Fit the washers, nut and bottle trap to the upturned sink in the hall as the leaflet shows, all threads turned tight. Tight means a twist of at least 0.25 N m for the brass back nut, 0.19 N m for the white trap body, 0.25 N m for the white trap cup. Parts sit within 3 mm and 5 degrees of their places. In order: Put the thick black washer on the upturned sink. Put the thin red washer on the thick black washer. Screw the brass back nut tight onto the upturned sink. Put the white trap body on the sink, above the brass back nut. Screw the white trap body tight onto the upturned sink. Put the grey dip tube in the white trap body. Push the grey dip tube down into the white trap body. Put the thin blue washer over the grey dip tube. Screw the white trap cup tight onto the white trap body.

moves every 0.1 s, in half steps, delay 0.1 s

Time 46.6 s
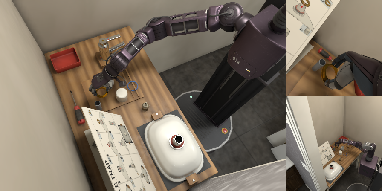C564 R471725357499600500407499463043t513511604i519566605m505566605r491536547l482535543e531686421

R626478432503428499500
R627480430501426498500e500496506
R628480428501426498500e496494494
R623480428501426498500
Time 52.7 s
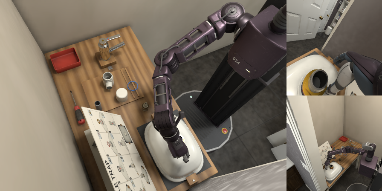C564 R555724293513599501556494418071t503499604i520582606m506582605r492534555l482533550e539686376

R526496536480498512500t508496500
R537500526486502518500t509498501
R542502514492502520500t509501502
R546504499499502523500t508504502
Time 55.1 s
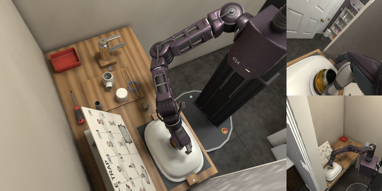C564 R559723300506599488559487421081t511489603i520582606m506582605r492534555l482533550e535688388

R541506488506502522500t502506501
R535506477513500520500t498504501
R530508469517500516500t496506501
R518508460522500511500t495507501
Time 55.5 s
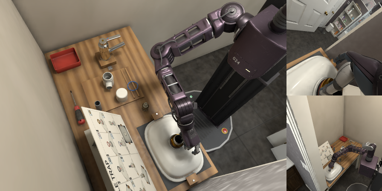C564 R566725299491599490560498420078t517491603i520582606m506582605r492534555l482533550e536687384

R504508457525502503500t494508501
R488506459523502496500t493506501
R478504463520500488500t490504501
R468500472516500483500t489501500
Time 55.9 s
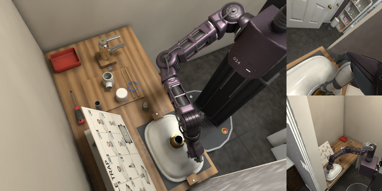C564 R568726292488599506559512420070t519499605i520582606m506582605r492534555l482533550e541683371

R462498483511500478500t491497499e510480476
R458494498503502477500t494495499e494482498
R458492509494502476500t496492498e485494516
R463492524487502480500t499490498
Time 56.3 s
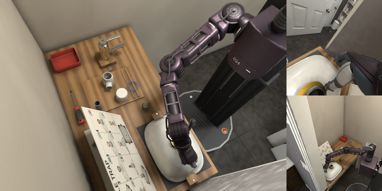C564 R562726288501599513560510420065t509505605i520582606m506582605r492534555l482533550e544680366

R470492531483500483500t502490498
R484490539478500489500t504491499
R496492542476502495500t506492499
R511494543476502506500t507494500e479532575
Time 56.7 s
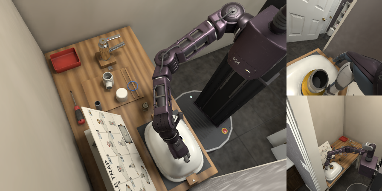C564 R556725293513599503560494420073t505497604i520582606m506582605r492534555l482533550e539683375

R522496537480502512500t509497500
R535498527484502517500t508500501
R541502516490502520500t507503501
R544504502497502523500t506505501
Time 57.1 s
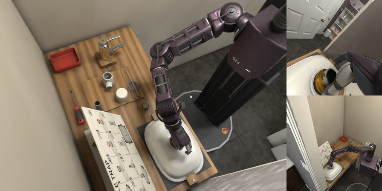C564 R558724300506599488559487421080t511490603i520582606m506582605r492534555l482533550e535688387

R542506493504502523500t505507502
R534504485506502517500t503508502
R524504484508500512500t500509502
R513502490506500507500t498508501
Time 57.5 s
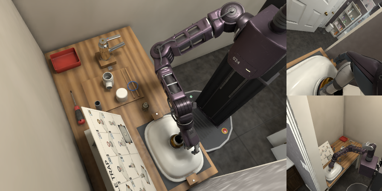C564 R565725300492599489560496420078t517492604i520582606m506582605r492534555l482533550e536687385

Rt497508501
Rt496506501
Rt495505501
Rt494504500
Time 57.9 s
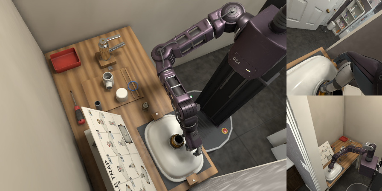C564 R567725299489599491560500420072t518497605i520582606m506582605r492534555l482533550e537687383

R501500496t493503500
hold
R504502489504500501500t492502500
R508504480509500504500
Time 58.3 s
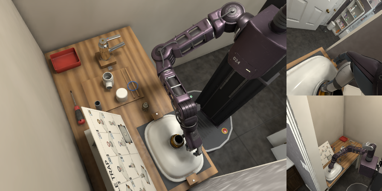C564 R567725299489599491560500420071t517498605i520582606m506582605r492534555l482533550e537687382

R506506468517500505500t491502500
R501508460523500503500t490501500
R490506460523500496500t489501499
R478504463521500491500t489499499
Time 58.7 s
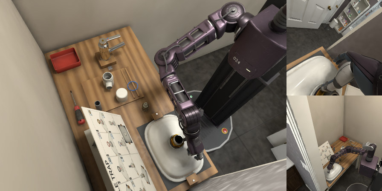C564 R568726294487599501559509420070t517500605i520582606m506582605r492534555l482533550e540684374

R468502472515500484500t491496498
R464498483511500478500t494494498e511484477
R460496497503502477500t497492498e496484494
R460494508496502477500t499491498e488494515
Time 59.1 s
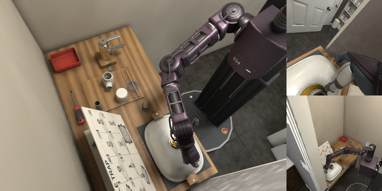C564 R564727288497599513560512421067t507503605i520582606m506582605r492534555l482533550e544681366

R463492522488502480500t502491499
R470492531483502483500t504492499
R481492538480502490500t506493500
R495494541478502496500t507495500
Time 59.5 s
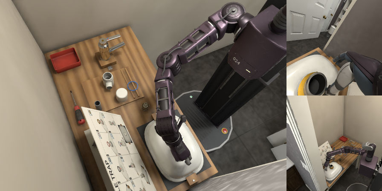C564 R557725291511599507560499420073t505497604i520582606m506582605r492534555l482533550e541682371

R508494540478500502500t508496500
R519496538479502509500t508499500
R531498530483502515500t508501501
R539502520488502519500t507503501
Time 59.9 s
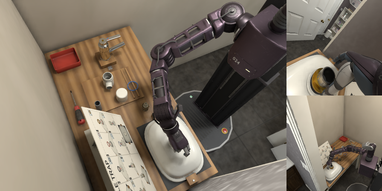C564 R557724298510599492559487420079t510491603i520582606m506582605r492534555l482533550e536687385

R543504506494500521500t506505501
R541506495502502522500t500505501
R539506483509502521500t498504501
R534506473514502519500t497506501
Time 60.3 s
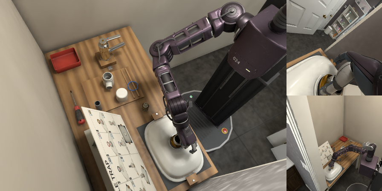C564 R563725300496599487560492420078t517492603i520582606m506582605r492534555l482533550e535687387

R524508462521500513500t496507501
R511508457523500507500t495508501
R497506458524502499500t494507501
R484504459522502494500t492505501
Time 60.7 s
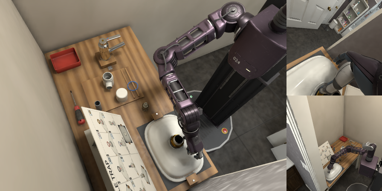C564 R568727295487599499559507420074t518496604i520582606m506582605r492534555l482533550e539684375

R472500467517500485500t490502500
R465500475514500482500t489498499
R459498490507500477500t491495499
R461494502499500476500t496494499
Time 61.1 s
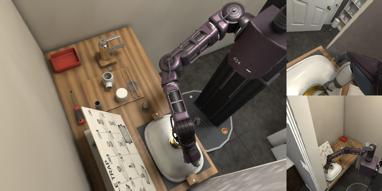C564 R564727289495599512559513420066t511503605i520582606m506582605r492534555l482533550e544681366

R462492515491502479500t498492499
R466492525486502481500t500489498
R479492532482502486500t504496500e471518557
R489492539480500492500t506498500
